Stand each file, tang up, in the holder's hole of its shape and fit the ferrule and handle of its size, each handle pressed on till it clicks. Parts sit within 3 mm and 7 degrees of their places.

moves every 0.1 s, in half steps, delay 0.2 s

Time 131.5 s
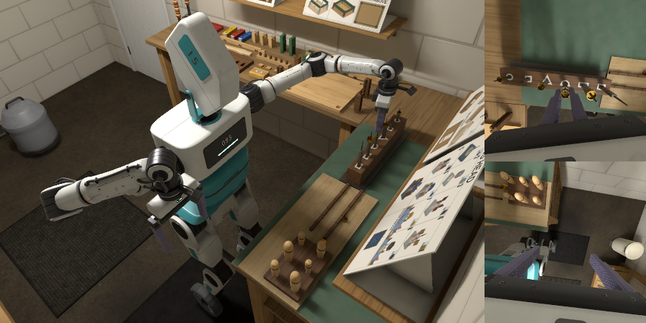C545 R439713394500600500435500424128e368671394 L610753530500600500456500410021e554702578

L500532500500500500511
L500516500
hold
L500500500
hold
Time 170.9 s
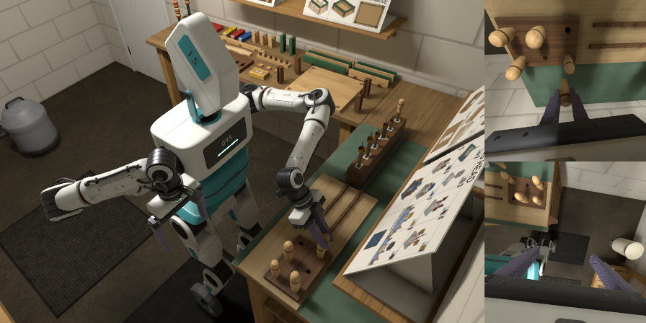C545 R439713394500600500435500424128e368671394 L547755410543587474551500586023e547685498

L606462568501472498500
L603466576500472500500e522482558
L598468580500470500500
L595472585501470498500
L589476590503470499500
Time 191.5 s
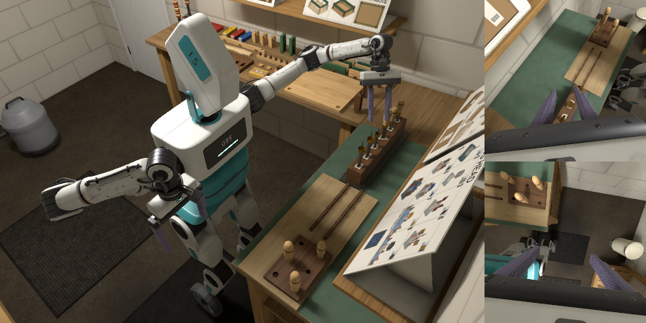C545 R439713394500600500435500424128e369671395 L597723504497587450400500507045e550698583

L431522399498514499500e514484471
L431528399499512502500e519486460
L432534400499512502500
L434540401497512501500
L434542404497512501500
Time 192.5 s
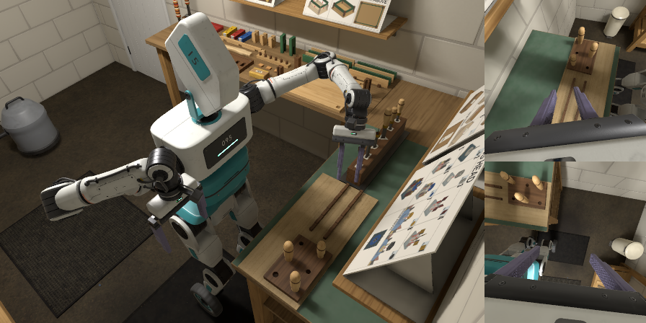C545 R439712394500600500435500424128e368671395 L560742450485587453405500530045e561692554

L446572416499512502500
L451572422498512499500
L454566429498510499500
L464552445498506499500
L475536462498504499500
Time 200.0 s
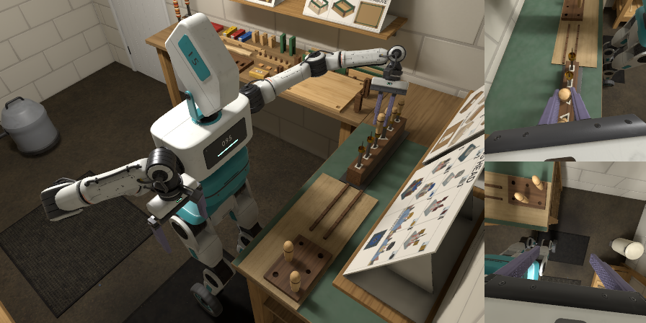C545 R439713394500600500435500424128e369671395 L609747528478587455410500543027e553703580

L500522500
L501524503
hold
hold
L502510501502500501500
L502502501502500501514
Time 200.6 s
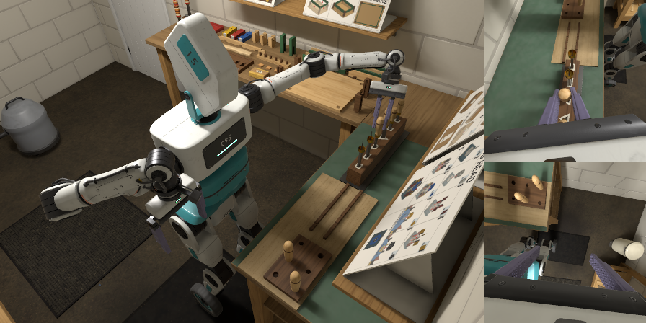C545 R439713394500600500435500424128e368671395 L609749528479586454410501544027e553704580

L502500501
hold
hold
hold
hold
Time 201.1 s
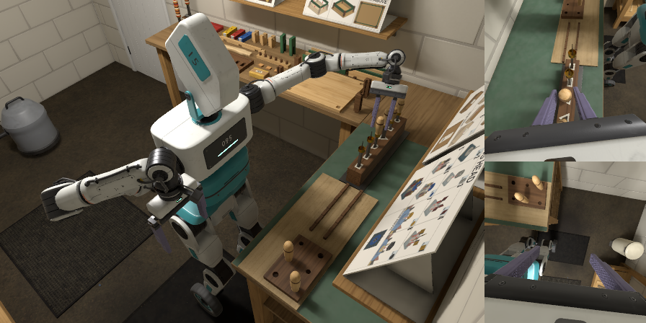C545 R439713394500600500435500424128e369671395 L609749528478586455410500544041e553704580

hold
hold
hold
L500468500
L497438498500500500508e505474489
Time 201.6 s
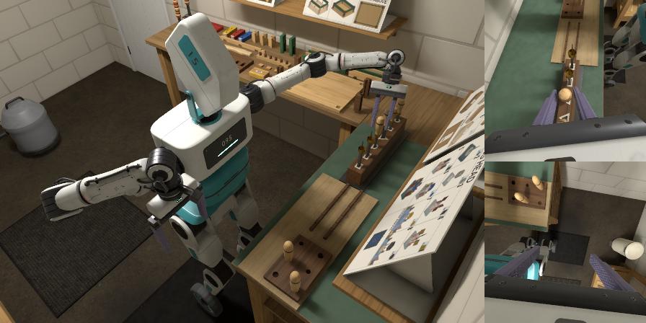C545 R439713394500600500435500424128e369671395 L609749528478587455410500544041e553703580

L487430487500502500500
L474440471
L451476443500504500500
L429510419500506500500
L419526408500506500500
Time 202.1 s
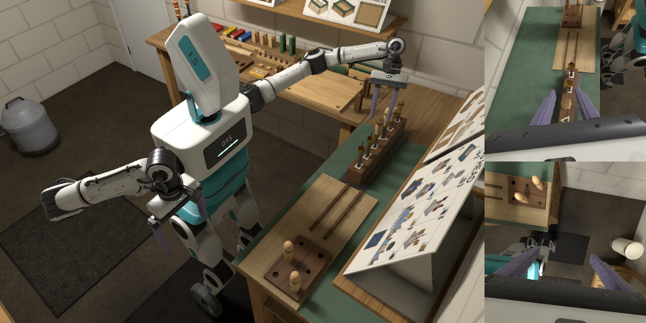C545 R439713394500600500435500424128e369671395 L603735521478587455411500545049e553699580

L418526407499506502500
L416528406499506502500
L416530406499508502500e507500490
L416528406499508502500e511492481
L416528406499506502500
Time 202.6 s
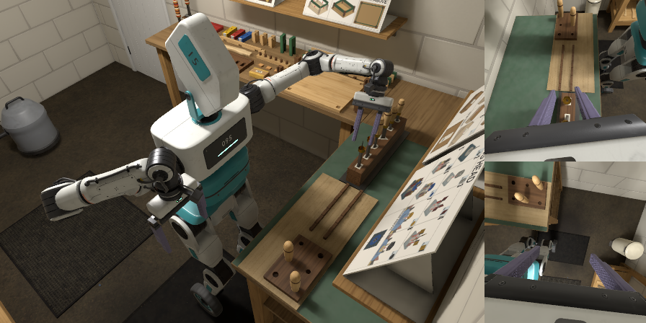C545 R439712394500600500435500424128e369671395 L581742496475587458414500550049e552702581

L417528404497506501500
L417530404497506501500
L417530404499506502500
L417528404499506502500e524488435
L417528404497508501500e523486426
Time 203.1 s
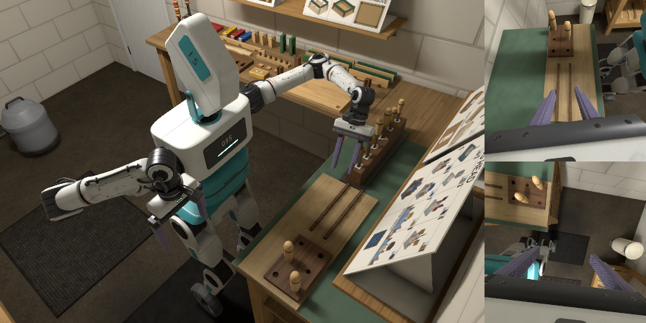C545 R439712394500600500435500424128e369671395 L559750470473587459417500556049e558700570

L416528406497508501500e520490415
L416530406499506502500e517494410
L417530404499506502500e511498400
L419528405497506501500e504496397
L419528405497506501500
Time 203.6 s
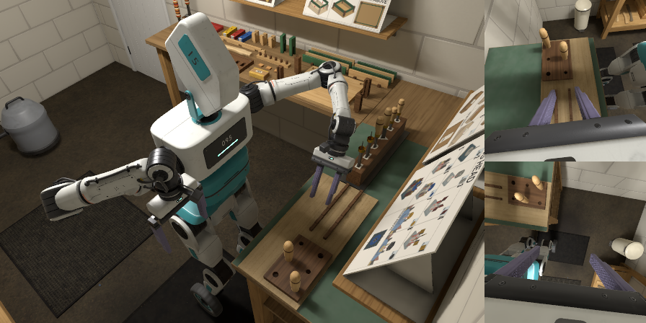C545 R439713394500600500435500424128e368671395 L536757444469587461421499561049e563697545

L421528409498506499500
L428524416498504499500
L443520434499504502500
L462514453
L481506475
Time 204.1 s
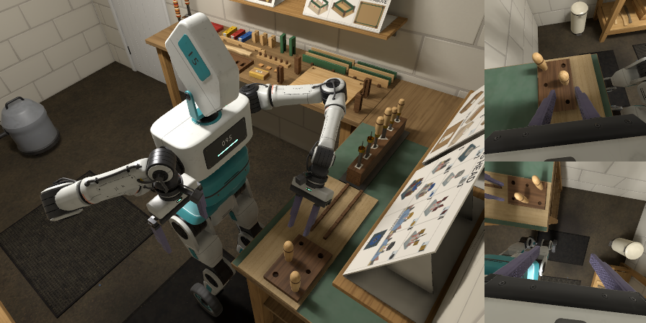C545 R439713394500600500435500424128e369671395 L516764422467587463424499565049e560698518

L493502493498500499500
hold
hold
hold
hold
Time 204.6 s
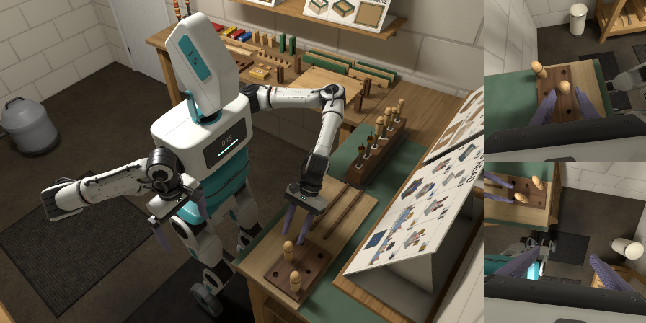C545 R439713394500600500435500424128e368671395 L514765419467587462424500566049e559698515

L496518492
L489536483
L484544480
L482544481
L483542482
L487534484
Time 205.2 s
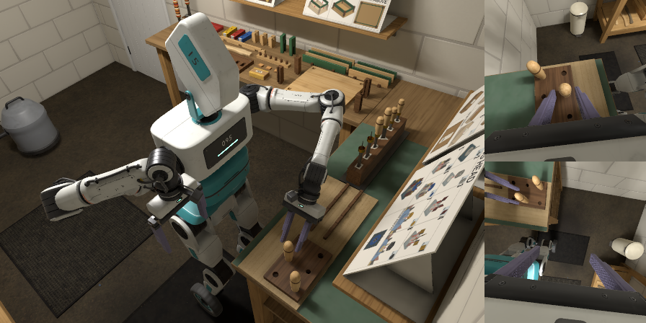C545 R439713394500600500435500424128e368671395 L511774415467587463425500566049e558703510

L494520491e495502489
hold
hold
L500498500500500500460
L501500498500500500460
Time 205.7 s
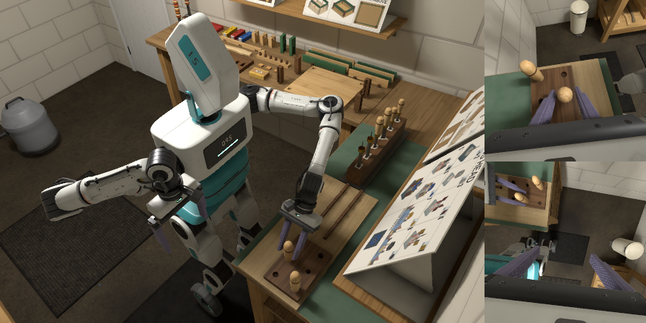C545 R439713394500600500435500424128e369671395 L509779413467587462425500566049e556704507

L500500500500500500460
hold
L500500500500500500464
hold
hold
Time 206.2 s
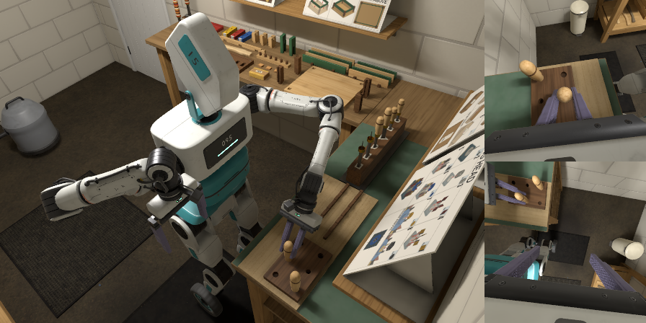C545 R439713394500600500435500424128e369671395 L509779413467587463425500566031e556704507

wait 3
L501470498
L506440502
L534432513500498500500
L567442525500496500500
L595454534499494502500
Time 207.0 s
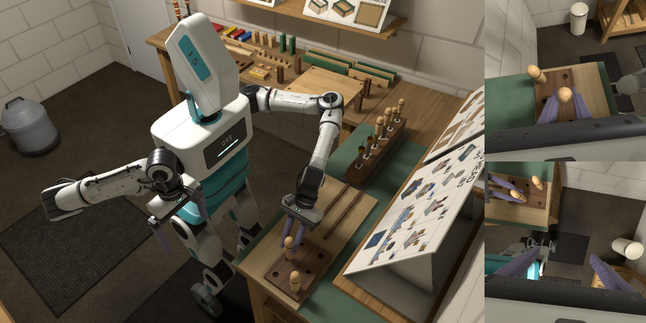C545 R439713394500600500435500424128e368671395 L512769414468587462424500565031e557700510

L610462540500494500500
L612464545500494500500
L609464549500494500500
L608464555503494499500e508490556
L603464561503494499500e506488557
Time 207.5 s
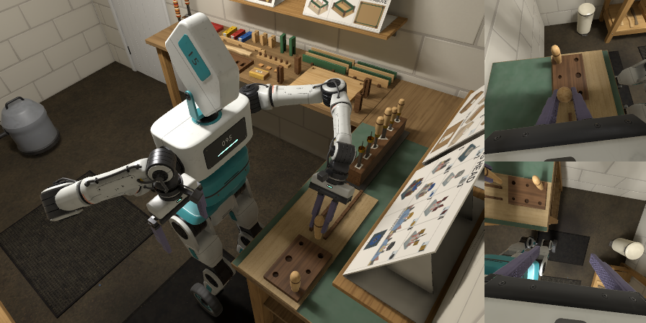C545 R439713394500600500435500424128e368671395 L541757425470586460420500561031e562699528

L598462570500494500500e504492563
L592462578500494500500e502496562
L586462584501494498500e499492559
L581460588501494498500
L576460591502494501500
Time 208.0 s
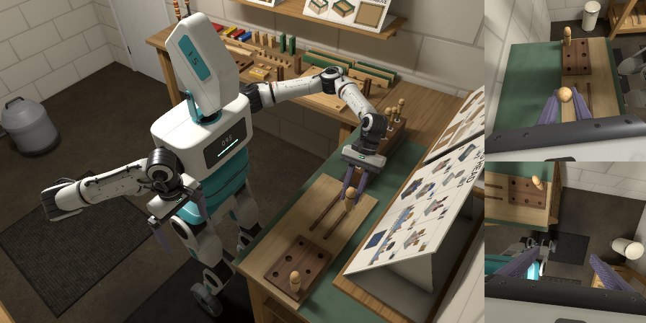C545 R439713394500600500435500424128e368671394 L567747445472586458417500556031e563697545

L572462594502494501500
L567462598501494498500
L560462602501494498500
L551462608500494500500
L543464613502494501500e480492556
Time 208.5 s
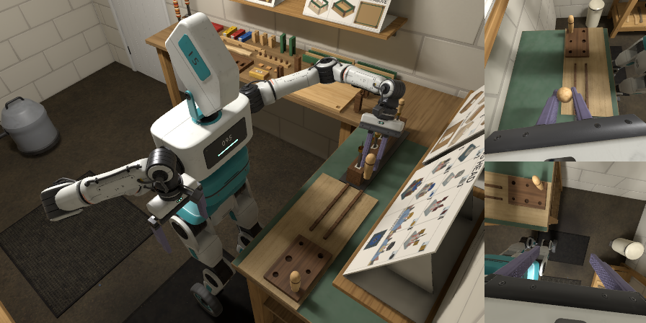C545 R439713394500600500435500424128e368671394 L586736472475586456414501551031e560696561

L536464615503494499500
L531466616503494499500
L527468611502494501500
L523474602502494501500
L516492573
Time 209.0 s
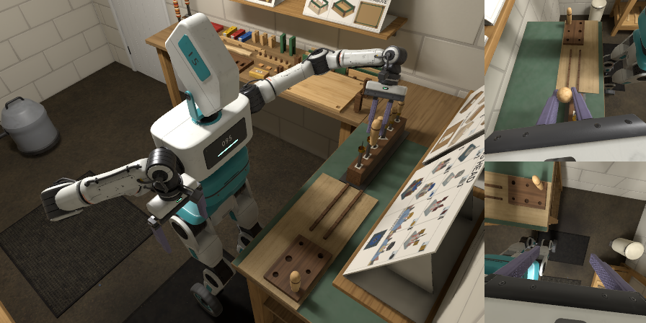C545 R439713394500600500435500424128e369671395 L596726504477586455411500545031e555696575

L511510545
L506512521
hold
hold
hold
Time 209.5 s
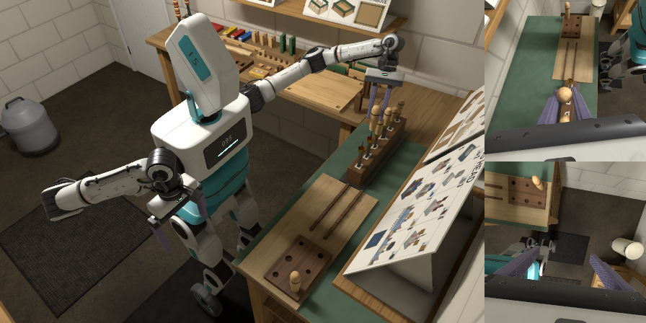C545 R439713394500600500435500424128e369671395 L598726516478587455410500544031e553698579

L500500500
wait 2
L500502500
L500506500498498499500
L500510500
L499510502
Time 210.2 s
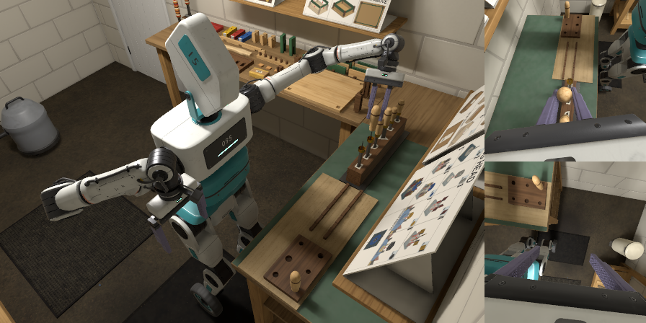C545 R439713394500600500435500424128e369671395 L598727515478587455410500544031e553698580

L498510499
L498510499
L500506500
hold
hold
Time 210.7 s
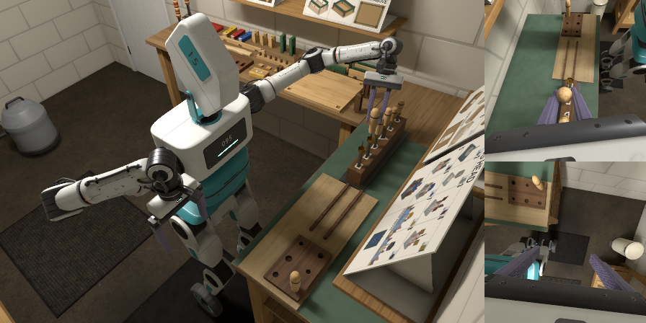C545 R439713394500600500435500424128e369671395 L598729515479586455410500543031e552699581

L500500500
hold
L500512500
L500534500
L500548500
L500546500
L500538500
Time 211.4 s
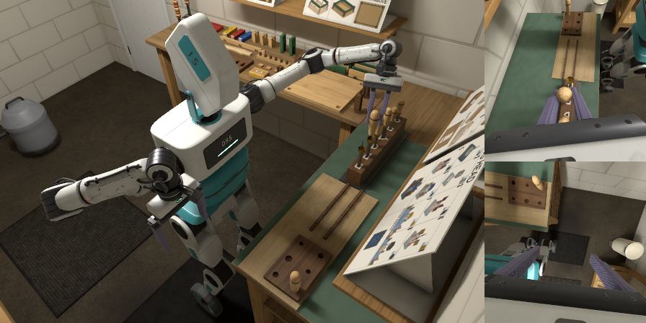C545 R439713394500600500435500424128e369671395 L598734515479587455410500543031e551701582

L500530500
L501522503
L502522501
hold
hold
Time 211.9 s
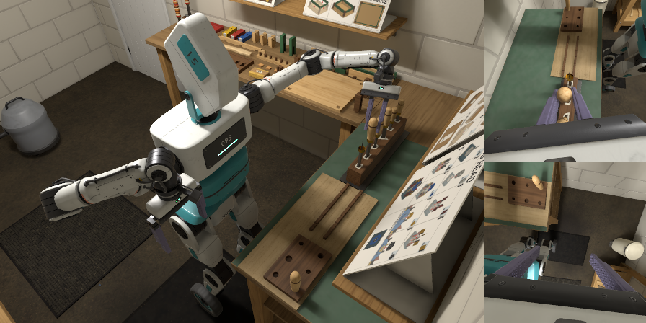C545 R439713394500600500435500424128e368671395 L598740516479586454410501543031e551703584

hold
L502510501
L502502501502500501514
L501500498
hold
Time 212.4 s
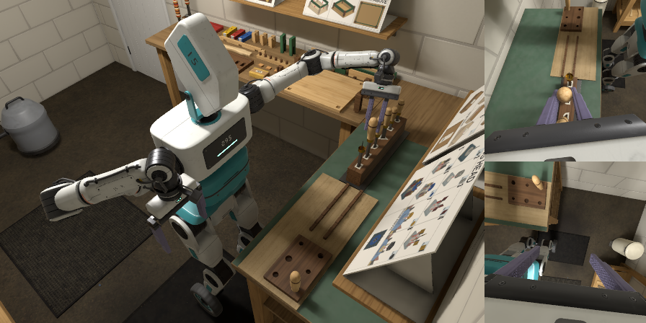C545 R439713394500600500435500424128e368671395 L598740516478586455410500543031e551703583

hold
hold
hold
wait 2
L500470500
L498440499500500500504
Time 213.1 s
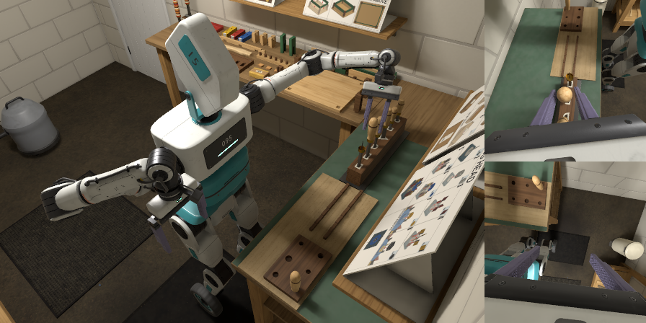C545 R439712394500600500435500424128e369671395 L598740515478586455410500543045e551703583

L493430488e507472483
L482440473
L463474444
L446512419
L438530406
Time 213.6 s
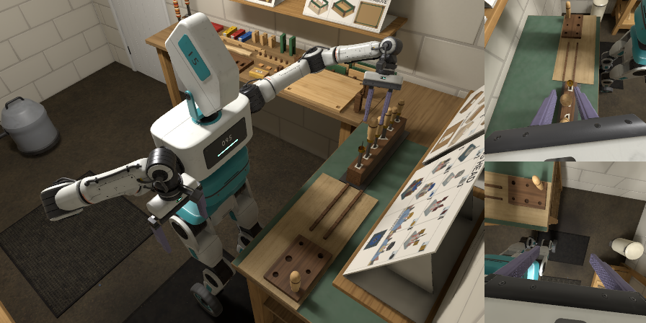C545 R439712394500600500435500424128e369671395 L595726511479586455410500543049e553698580

L433532402
L433534402
L433534402e513494473
L434532401e515492467
L434532401e519490453
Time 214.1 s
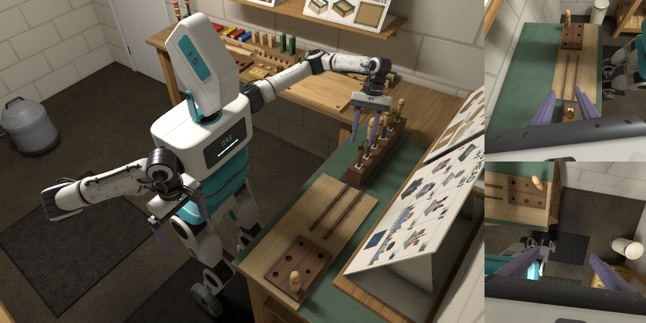C545 R439713394500600500435500424128e369671395 L578734485479587455410500543049e555698575

L436534402e520490444
L436534402
L433534402
L433532402
L434532401
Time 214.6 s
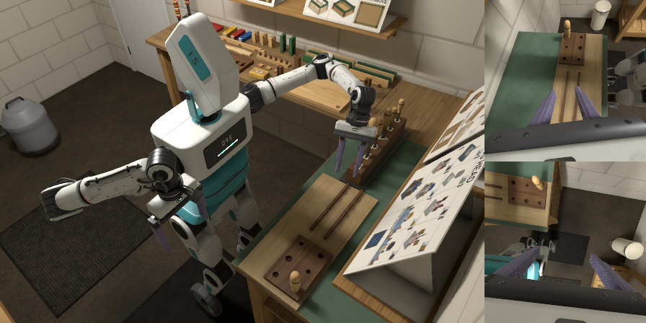C545 R439713394500600500435500424128e369671395 L560743458478587455410500544049e561696559

L436534402e508490409
L436534402e501488405
L437532400
L434534401
L434534401
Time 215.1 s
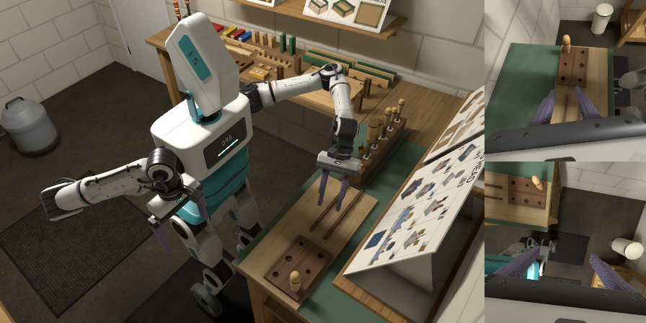C545 R439713394500600500435500424128e369671395 L542752432478587456410500544049e562694534

L436532402
L436532402
L439532407
L446530416e457510414
L458522434
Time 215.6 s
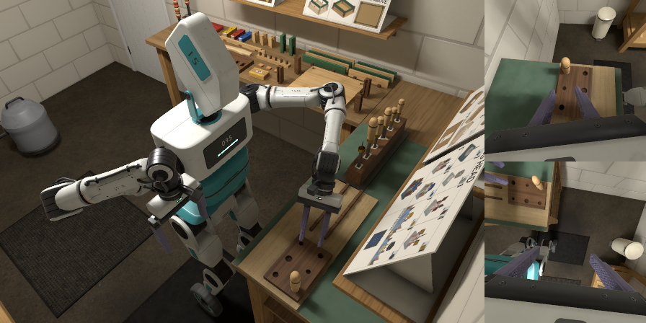C545 R439713394500600500435500424128e369671395 L524761405478587456410500544049e555697505

L472514452
L488510475
hold
L501500498
hold
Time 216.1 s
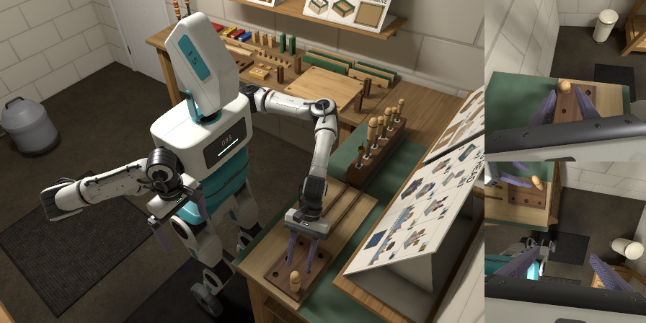C545 R439713394500600500435500424128e368671394 L516765392478587455410500544049e548698495

hold
hold
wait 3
L497516491
L492534483
L488546478
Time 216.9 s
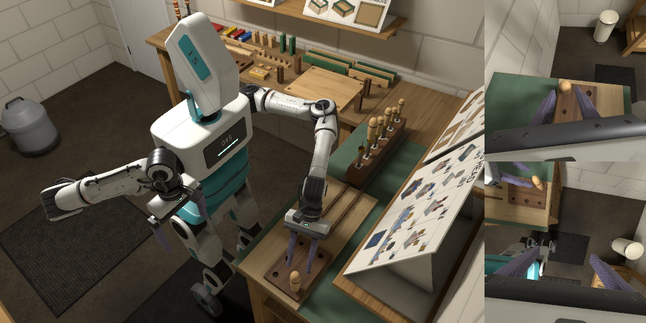C545 R439712394500600500435500424128e368671394 L516766391478586455410500543049e548699494

L488546478
L488540478
L491532482
L495520489
L499506497
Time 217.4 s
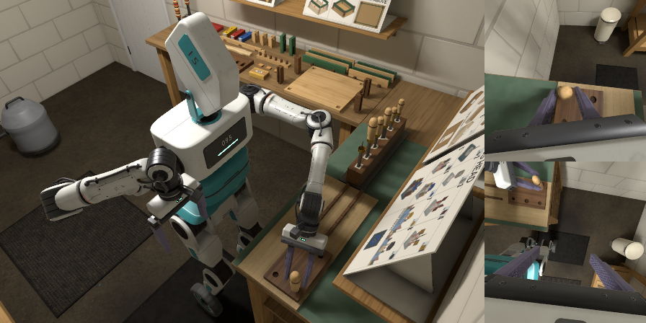C545 R439713394500600500435500424128e368671394 L513778385478587455410500544049e544706488

hold
L502500501500500500460
L500500500500500500460
L500500500500500500460
hold
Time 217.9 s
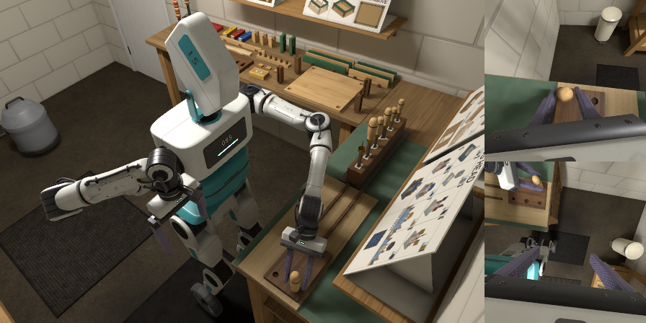C545 R439713394500600500435500424128e368671394 L513778385478586455410500544049e543707488

L500500500500500500468
hold
hold
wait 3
L500472500
L504444505500498500500
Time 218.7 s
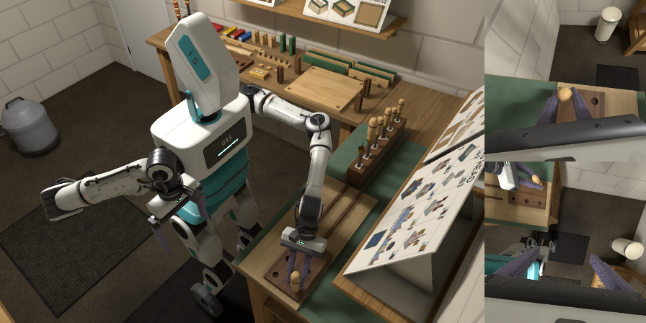C545 R439713394500600500435500424128e368671394 L513778385478586455410500544031e543707488

L521434526500486500500
L536440550500472500500
L554448574502462501500
L563458590502454501500e536428584
L568464596502450501500
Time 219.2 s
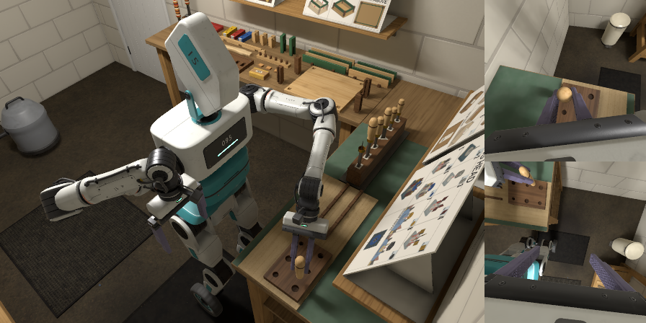C545 R439713394500600500435500424128e368671394 L520763395487586451403500526031e550693499

L568464596502450501500
L569464599503450499500
L569462599503448499500
L571462600503448499500e502460583
L571464600503448499500e498466583
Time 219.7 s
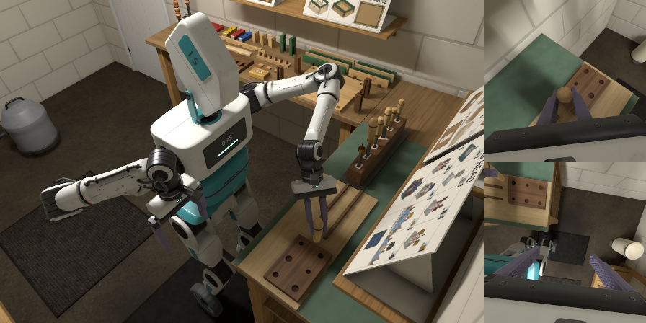C545 R439713394500600500435500424128e368671394 L538753422511586450402500478031e556678524

L569464601502448501500e495474580
L569464601502448501500e493482579
L569464601503448499500e491486575
L568464603503448499500e488492572
L567462605503448499500e488496569
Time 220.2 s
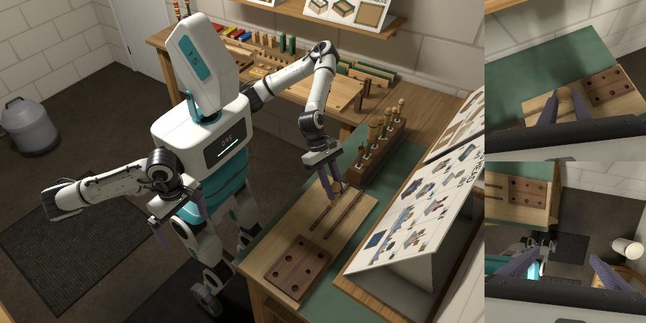C545 R439713394500600500435500424128e368671395 L557742449532586461424499435031e554672547

L567462605503448499500e488500564
L567462605503448499500e486504560
L567464605503448499500e485506555
L567462605503448499500e487510549
L565462605503448499500e487510544
